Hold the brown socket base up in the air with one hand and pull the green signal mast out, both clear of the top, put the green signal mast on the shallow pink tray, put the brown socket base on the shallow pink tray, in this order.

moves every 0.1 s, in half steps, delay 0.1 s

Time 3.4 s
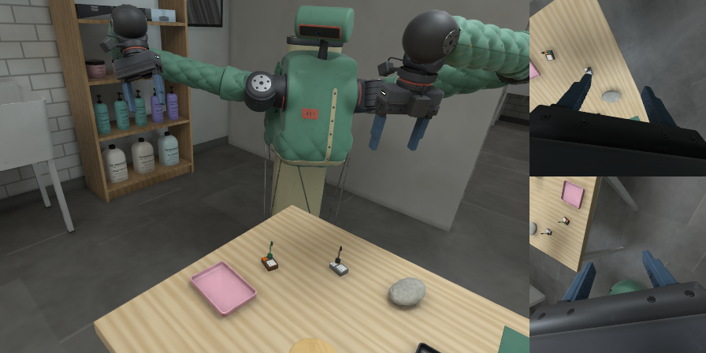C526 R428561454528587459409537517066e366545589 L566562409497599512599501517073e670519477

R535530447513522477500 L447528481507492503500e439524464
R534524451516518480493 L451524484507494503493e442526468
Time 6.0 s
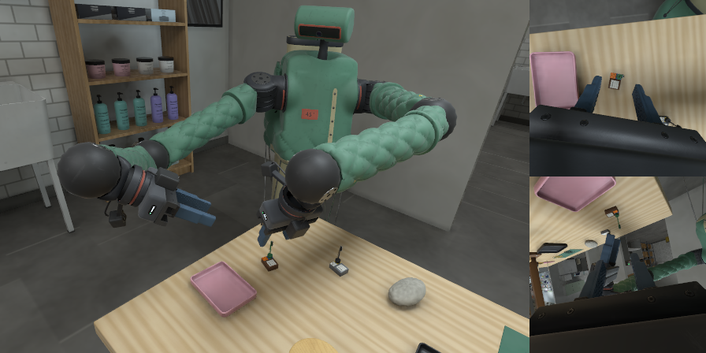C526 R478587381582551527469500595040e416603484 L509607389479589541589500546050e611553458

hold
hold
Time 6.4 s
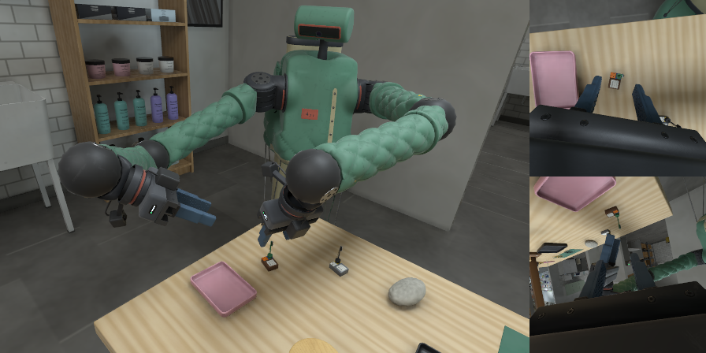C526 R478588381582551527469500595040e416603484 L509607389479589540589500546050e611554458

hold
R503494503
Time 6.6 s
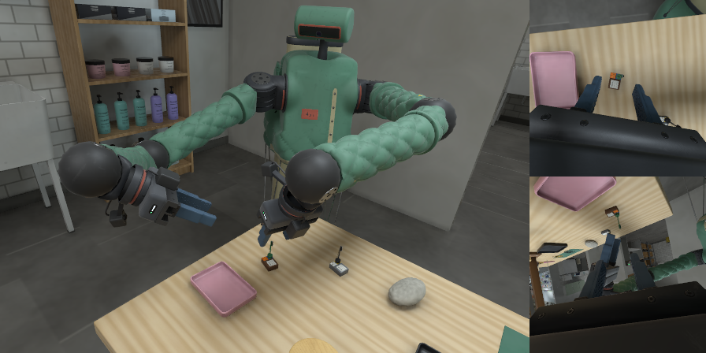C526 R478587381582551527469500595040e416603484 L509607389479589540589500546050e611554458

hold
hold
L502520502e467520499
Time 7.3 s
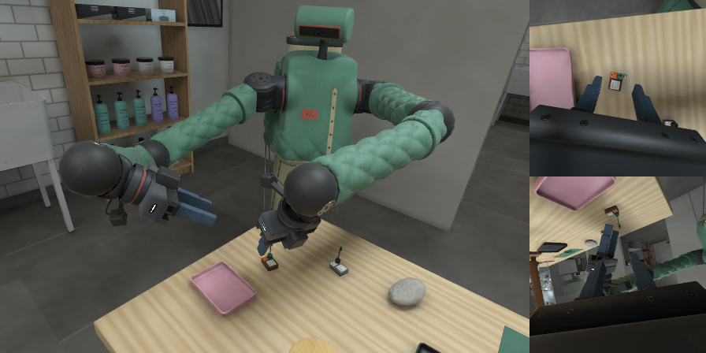C526 R478587381582551527469500595040e416603484 L509617389479589541589500546047e611559457

L501540504
L503518503
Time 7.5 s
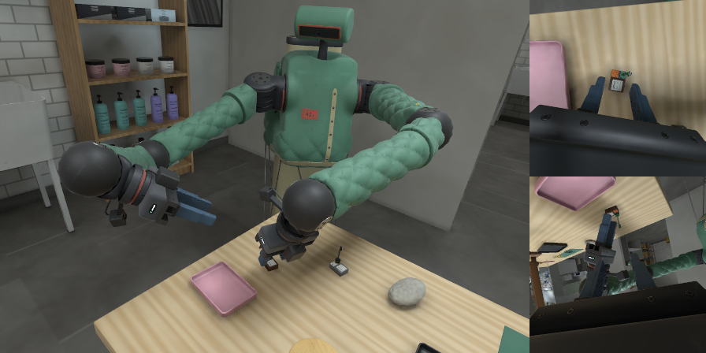C526 R478587381582551527469500595040e416603484 L509622389479589541589500546040e611561457

L503506503500500500500
hold
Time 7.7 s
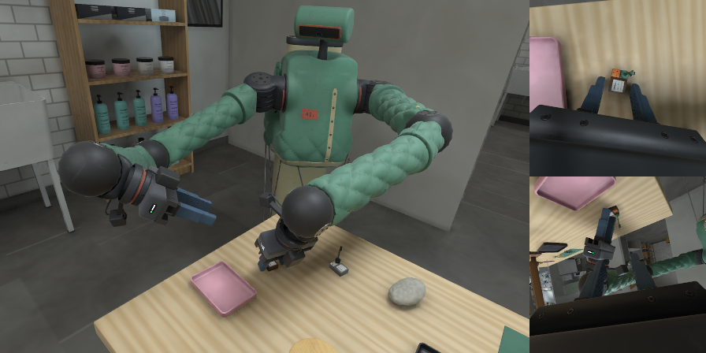C526 R478587381582551527469500595040e416603484 L509624389479589540589500546040e611563457

L500496502500500500460
hold
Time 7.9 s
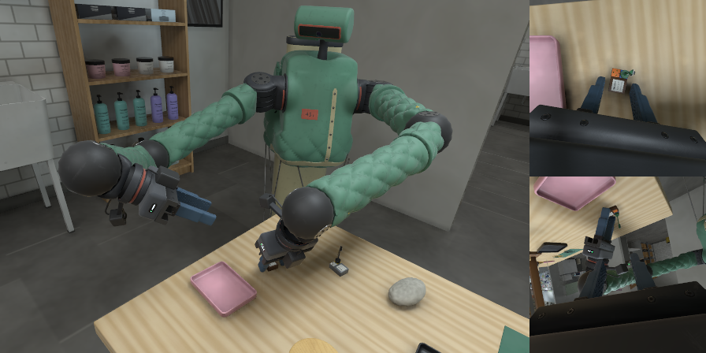C526 R478587381582551527469500595040e416603484 L509624389479589540589500546040e611563457

hold
hold
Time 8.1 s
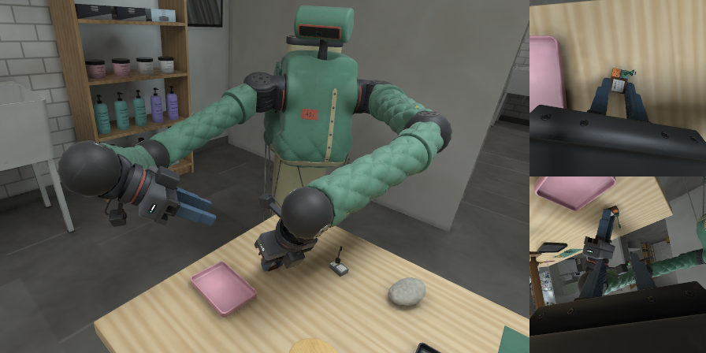C526 R478587381582551527469500595040e416603484 L509624389479589540589500546024e611563457

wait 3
R505496505 L501478504500494502500
R510496506 L500462502501488504500e488496501
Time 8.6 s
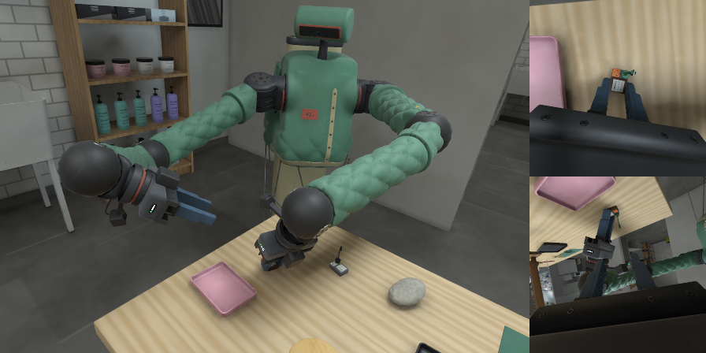C526 R478587381582551527469500595040e416603484 L509623389478589540588500547024e611562457

R514498507 L500458502504478509500e504498499
R516498507 L497466503505470513500
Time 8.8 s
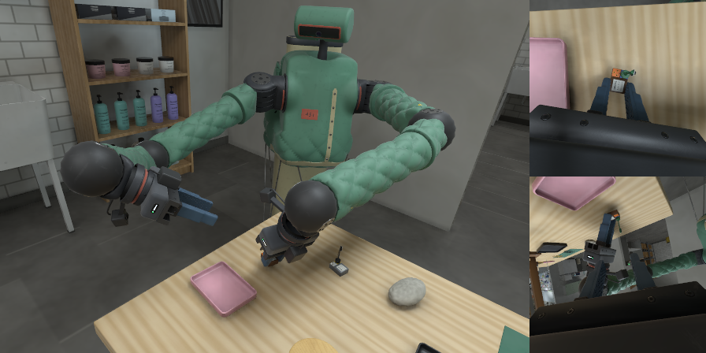C526 R479587381582551527469500595040e416604484 L509619389474588540585502553024e614560457

R518498506 L498472500505464515500
R520498508 L496472499505462515500
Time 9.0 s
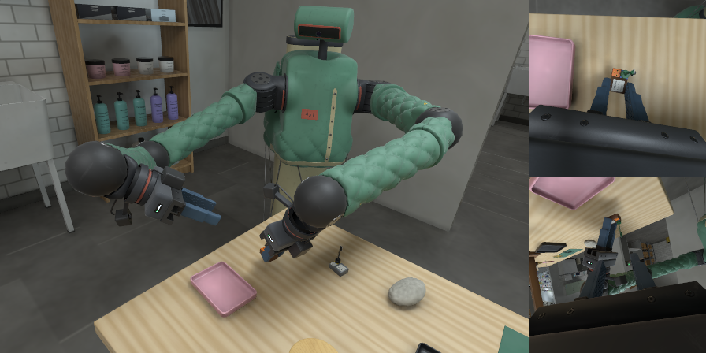C526 R481587382582551527469500595040e416604484 L508617389465586537578505563024e620560457

R523498509 L498472498506462517500
R523498511 L498470502506462517500e541512501
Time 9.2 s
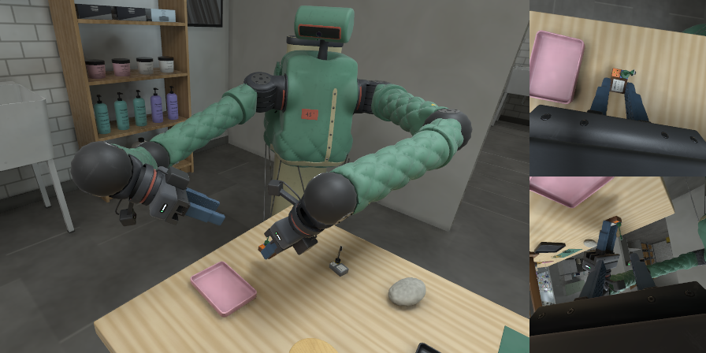C526 R483588382582551527469500595040e416605484 L508614388455583534568507573024e626561457

R527498512 L501470504505462515500
R529500512 L501470504505462515500
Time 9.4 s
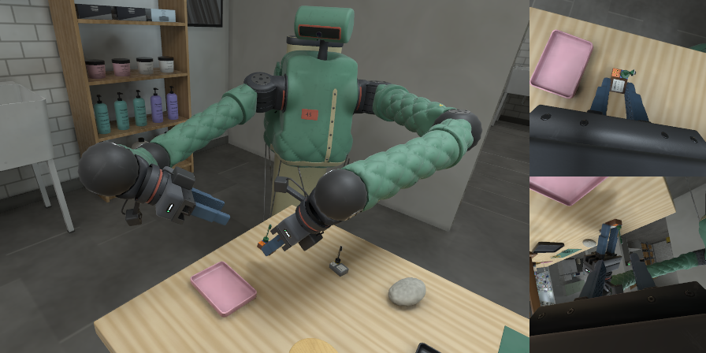C526 R485588383582551526469500595040e416606484 L507611389447580529557509582024e633560458

R531500511 L503472503505464515500
R534500513e514504491 L507474503505464515500
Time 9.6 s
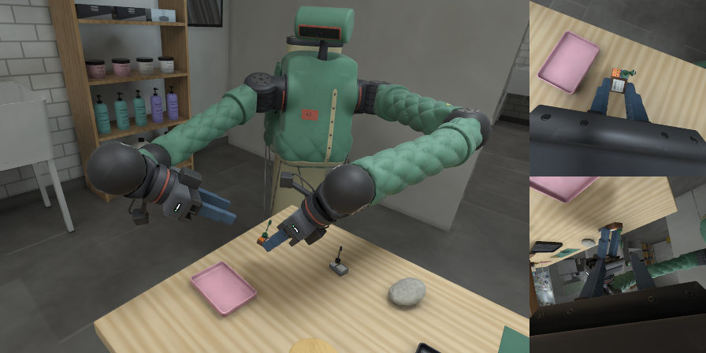C526 R488588384582551527469500595040e416607484 L507609389441577524548510587024e636560458

R536502513 L507476505505464515500
R536502515 L510476506506462517500
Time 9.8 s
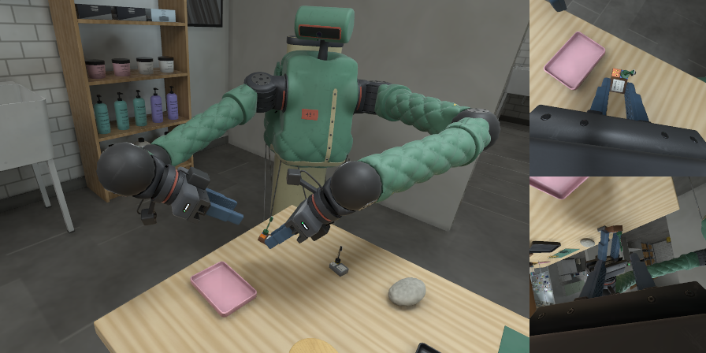C526 R492589385582551527469500595040e417607485 L508607389433572516532510594024e645559459

R536502515 L512480508505462515500
R534498513 L515480505505464515500e541494511
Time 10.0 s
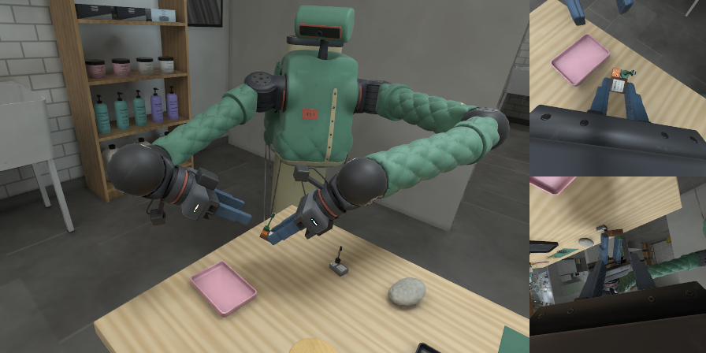C526 R495589386582551527469500595040e417608485 L509605389428569510522509597024e648559460

R532500513 L514482507505464515500e539492512
R529500512 L516484509505462515500e538488512
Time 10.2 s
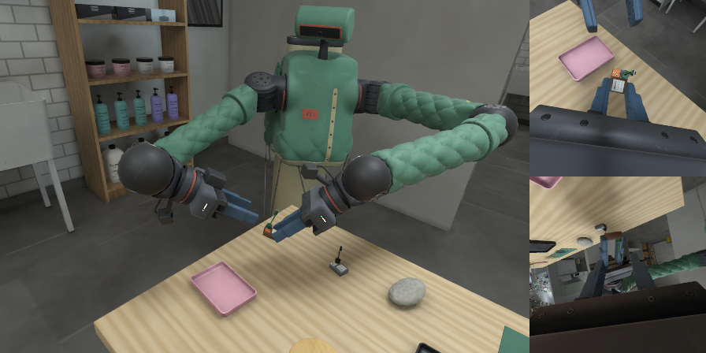C526 R499590388582551527469500595040e418609485 L510603390423564499506508600024e657555462

R527500512 L517486511505462515500e534480513
R525500511 L519486510505464515500
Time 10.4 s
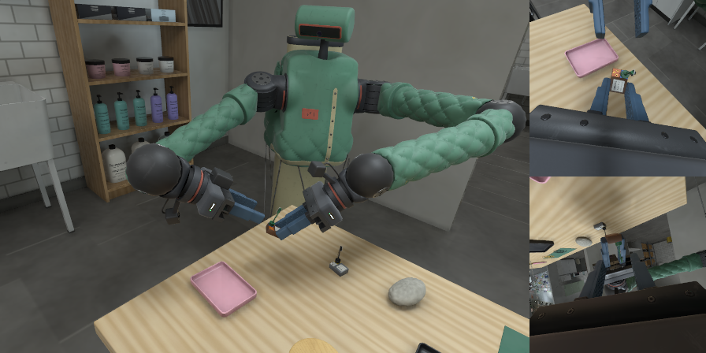C526 R502590389582551527469500595040e418610485 L512602390421560490492506599024e662552464

R523500509 L519486510505464515500
R520498508 L518486506505466513500
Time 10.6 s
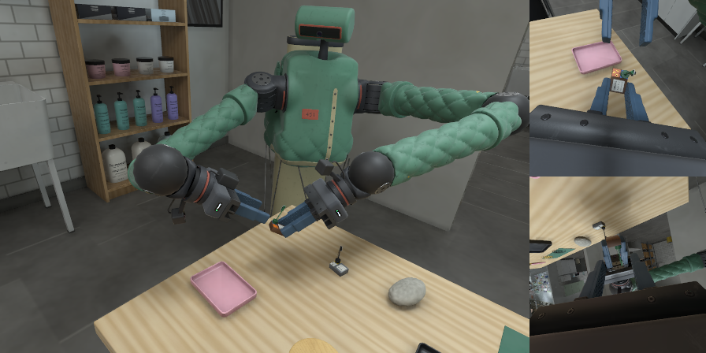C526 R504590389582551527469500595040e419611484 L514601391419556481478502598024e665546467

R518498508 L511490506504478507500
R514498507
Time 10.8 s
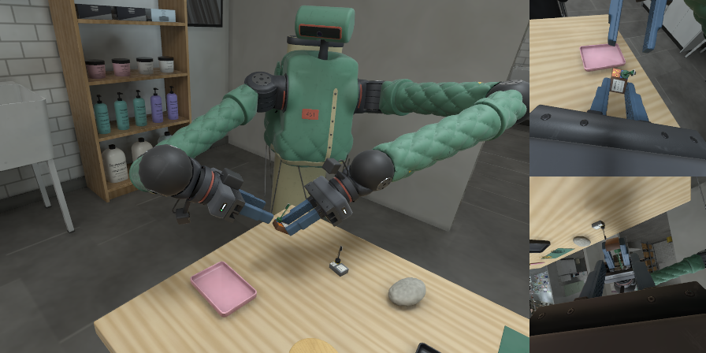C526 R505590390582551527469500595040e419611484 L515600391420554475470500596024e666541468

R509498504
hold
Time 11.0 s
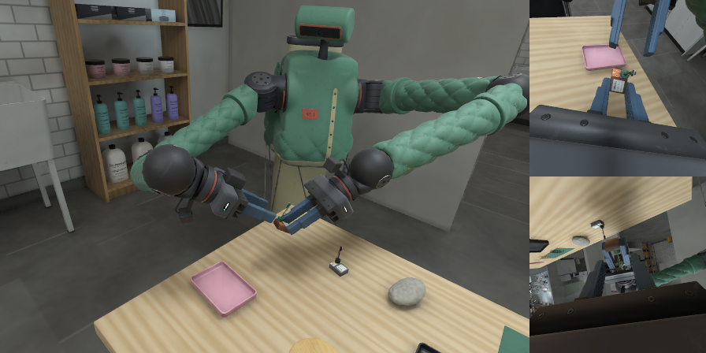C526 R506591390582551527469500595040e419612484 L515601391420554474469500595024e665538468

hold
hold
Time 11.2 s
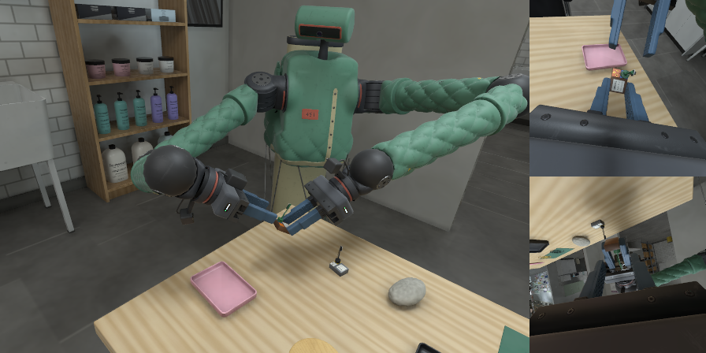C526 R507591390582551527469500595040e419612484 L515601391420554474469500595024e665538468

hold
hold
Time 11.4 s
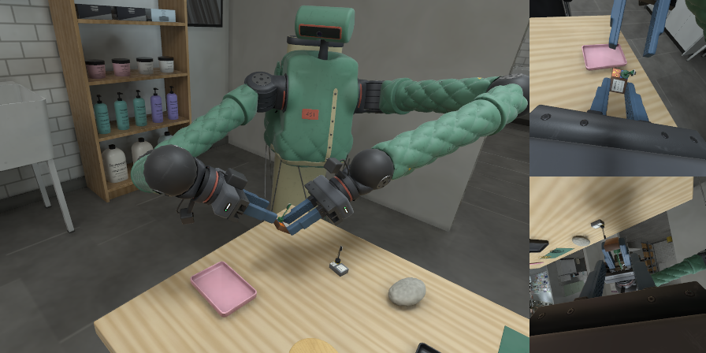C526 R507591390582551527469500595040e419612484 L515600391420554474469500595024e665538468

hold
L499494504
R501496504
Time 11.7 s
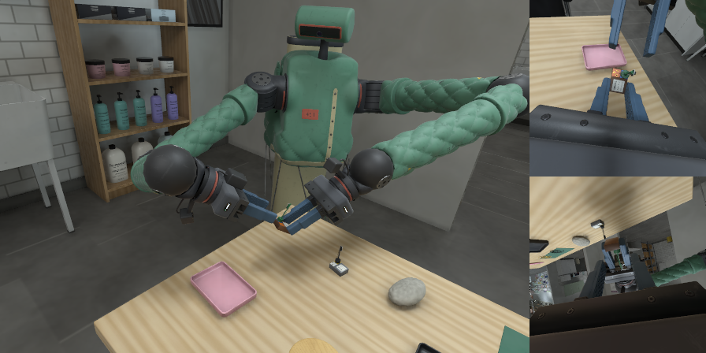C526 R506591390582551527469500595040e419612484 L515600391420554474469500595024e665538468

hold
hold
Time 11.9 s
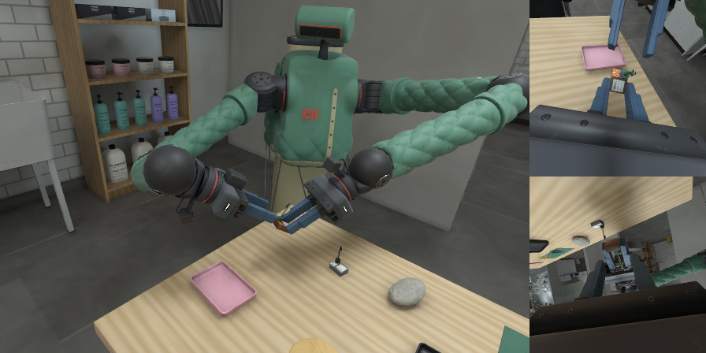C526 R506591390582551527469500595040e419612484 L515600392420554474469500595024e665537468

hold
R513502505502500500491
R523508511502500500483
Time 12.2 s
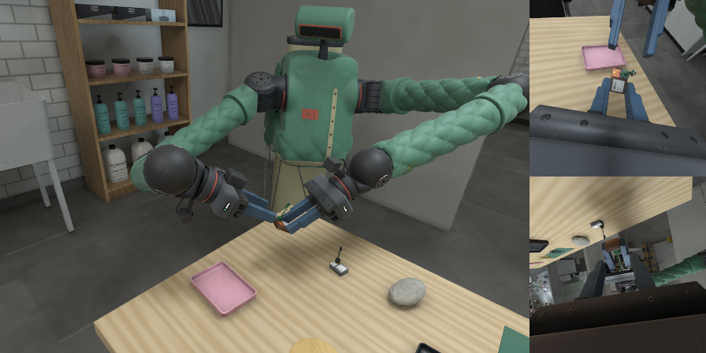C526 R506591390582551527469500595040e419612484 L515600392420554474469500595024e665537468

R532514513
R531512511
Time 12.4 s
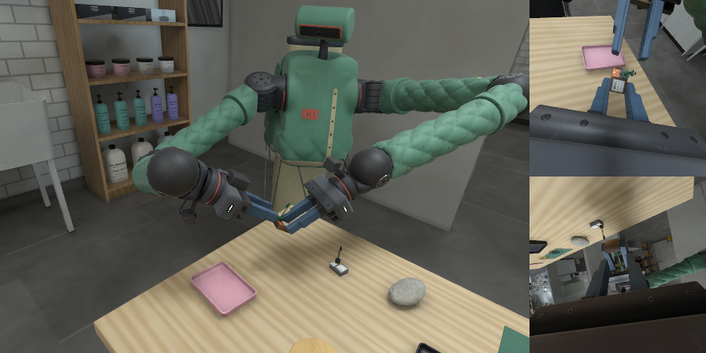C526 R509592391582550527469499595023e420613485 L515600392420554474469500595024e665537468

R527510510
R518506508
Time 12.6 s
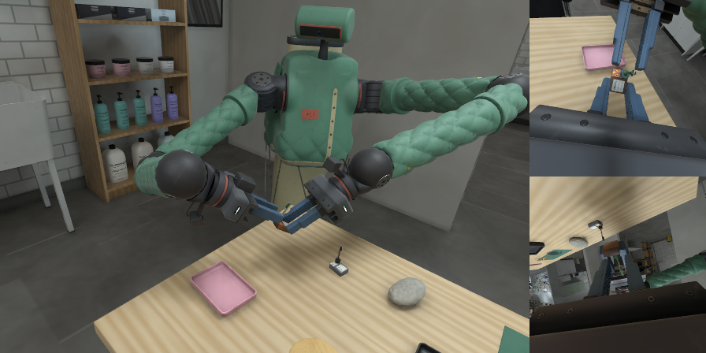C526 R512593392582550527469500595023e420614484 L515600392420554474469500595024e665537468

R510502506
hold
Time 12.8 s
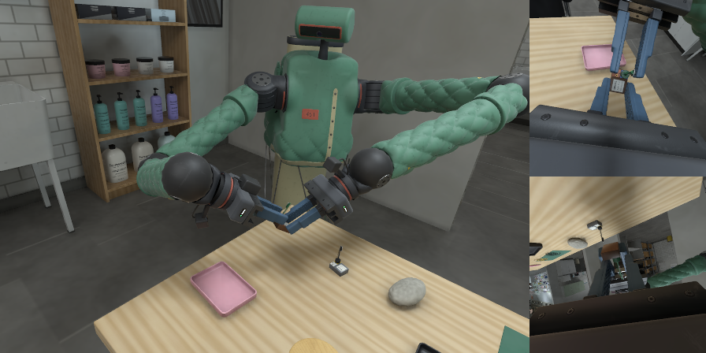C526 R514595393582550527469499595023e421615485 L515600392420554474469500595024e665537468

hold
R500496502500500500477
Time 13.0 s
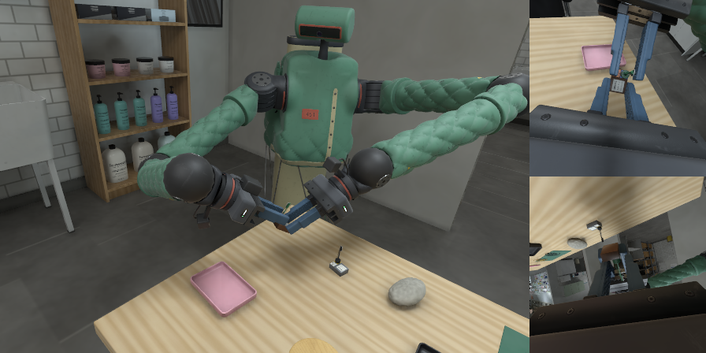C526 R514595393582550527469499595023e421615485 L515600392420554474469500595024e665537468

hold
hold
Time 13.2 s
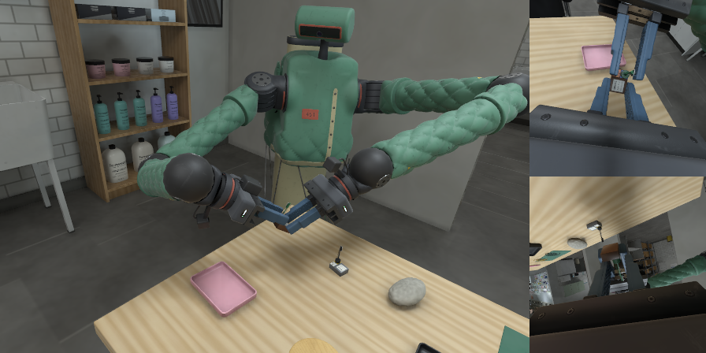C526 R514595393582550527469499595012e421615485 L515600392420554474469500595024e665537468

hold
hold
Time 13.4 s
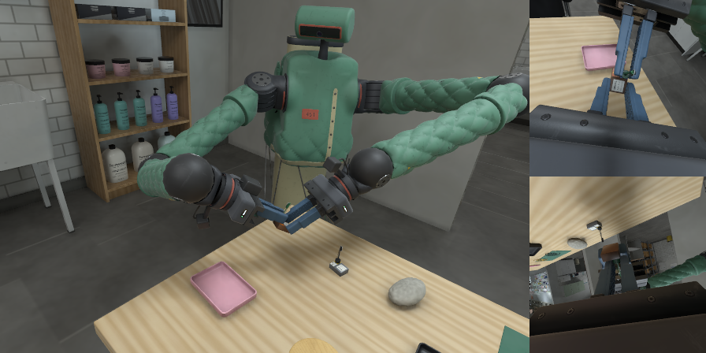C526 R514595393582550527469499595010e421615485 L515600392420554474469500595024e665537468

hold
R503494503
R505492503
R505490503
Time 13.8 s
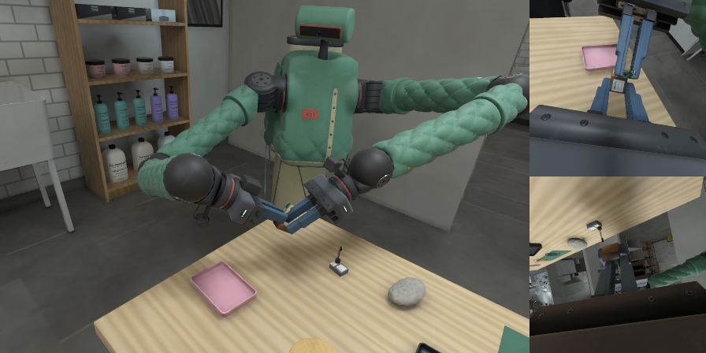C526 R514594393582550527469499595010e421615484 L515600392420554474469500595024e665538468

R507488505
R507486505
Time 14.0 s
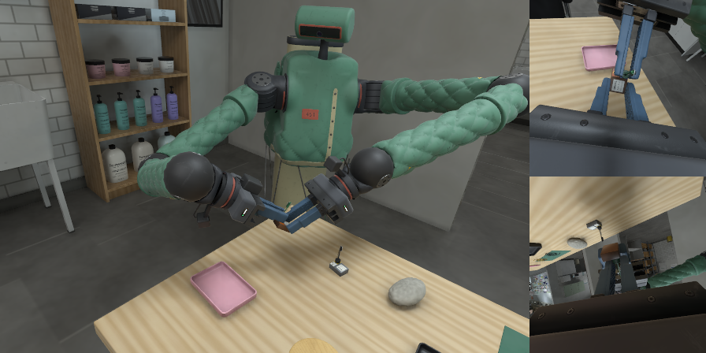C526 R514594393582551527469499595010e421615484 L515600392420554474469500595024e666538469

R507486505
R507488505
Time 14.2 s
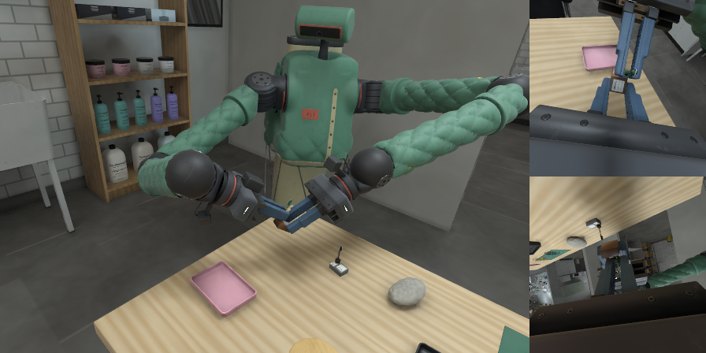C526 R515593393582550527469499595011e421614484 L515600392420554474469500595024e665538468

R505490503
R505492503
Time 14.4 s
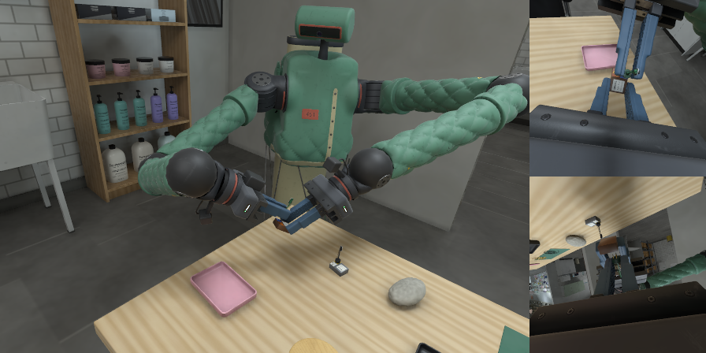C526 R515592393582550527469499595012e421614484 L515600392420554474469500595024e665537468

hold
hold
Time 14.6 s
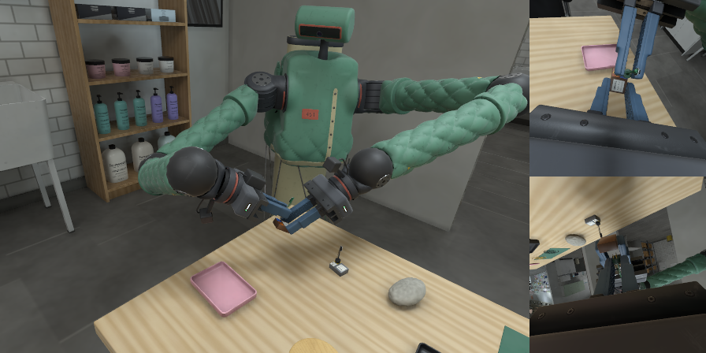C526 R515592393582550527469499595010e421614484 L515600392420554474469500595024e665537468

hold
hold
R483484496
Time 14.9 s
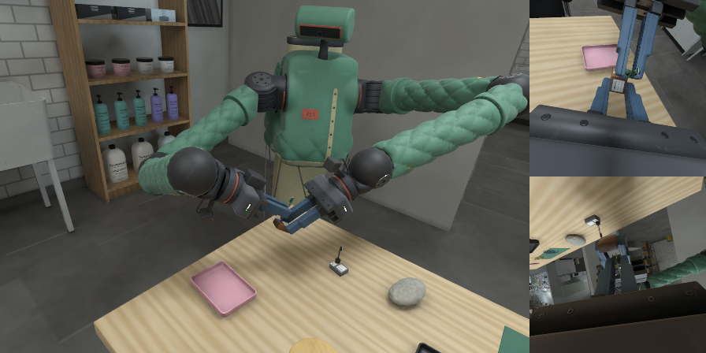C526 R515592393582550527469499595010e421614484 L515600392420554474469500595024e665537468

R464474487498500502500
R452478478495500513500
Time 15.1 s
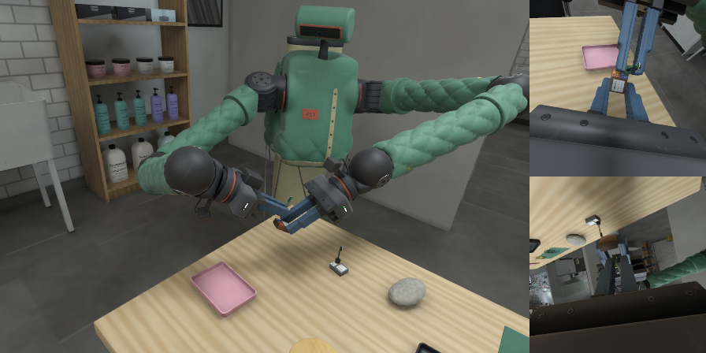C526 R512590392582551527469500595010e421612483 L515600392420554474469500595024e665537468

R453490472490500527500
R454502461487502536500
